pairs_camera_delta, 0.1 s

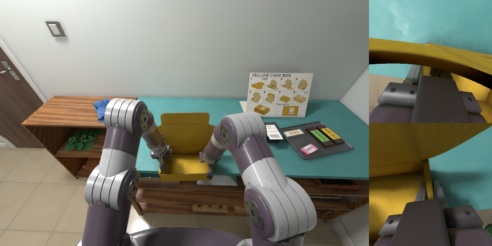R 130 190 838, 9 29 95, 99 -13 -5, 19. L -106 192 835, 6 53 85, 100 -8 -3, 43. Base. Camera 1540, 0 -72 -69

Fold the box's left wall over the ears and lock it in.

R: position x=+1 y=+5 z=+5 rotation rx=+1.5 ry=+1.2 rz=-1.8 grip=-9 | L: position x=-1 y=+2 z=+2 rotation rx=+0.3 ry=-0.1 rz=+0.1 grip=-1 | base forward=+0 left=+0 turn_left=+0.0
